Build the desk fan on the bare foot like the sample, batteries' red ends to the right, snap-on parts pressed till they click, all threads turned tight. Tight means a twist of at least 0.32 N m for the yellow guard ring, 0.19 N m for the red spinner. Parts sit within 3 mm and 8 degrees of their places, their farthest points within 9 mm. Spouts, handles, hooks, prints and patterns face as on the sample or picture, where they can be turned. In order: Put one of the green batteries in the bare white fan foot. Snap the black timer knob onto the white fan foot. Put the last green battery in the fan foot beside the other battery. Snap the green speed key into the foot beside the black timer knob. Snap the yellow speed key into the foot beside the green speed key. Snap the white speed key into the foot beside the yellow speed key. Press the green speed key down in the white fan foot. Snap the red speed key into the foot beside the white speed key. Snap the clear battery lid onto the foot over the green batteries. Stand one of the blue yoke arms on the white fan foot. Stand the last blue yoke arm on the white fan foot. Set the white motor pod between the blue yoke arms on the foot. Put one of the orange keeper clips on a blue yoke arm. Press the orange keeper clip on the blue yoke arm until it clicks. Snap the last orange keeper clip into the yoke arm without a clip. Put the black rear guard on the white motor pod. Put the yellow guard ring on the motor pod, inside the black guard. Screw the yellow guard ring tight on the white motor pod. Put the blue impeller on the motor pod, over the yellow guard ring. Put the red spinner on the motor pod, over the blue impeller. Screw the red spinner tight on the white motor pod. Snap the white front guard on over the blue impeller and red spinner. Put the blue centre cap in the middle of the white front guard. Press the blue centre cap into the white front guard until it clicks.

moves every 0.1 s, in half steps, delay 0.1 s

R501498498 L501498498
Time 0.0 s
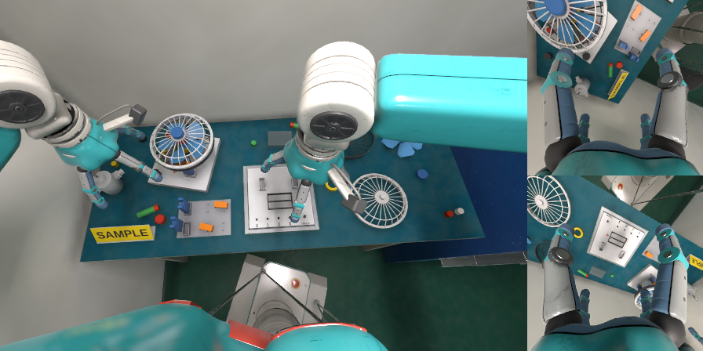C567 R517598291500600501404500527126t500427623i572500623m500572623r428500623e586536271 L432602296500600500596500472126t500573623i573500623m500427623r427500623e382576252

B500500495
B500500483
B500500464
L500496500 B500499448
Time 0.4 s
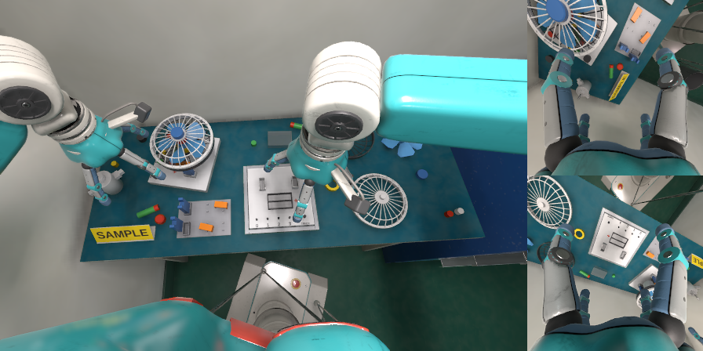C567 R519598291500600500405500530126t500427623i572500623m500572623r428500623e587537270 L434602299500600500595500470126t500573623i573500623m500427623r427500623e382576254

B500498439
L503498504 B500497432
R502498501 B500495433
B500493439
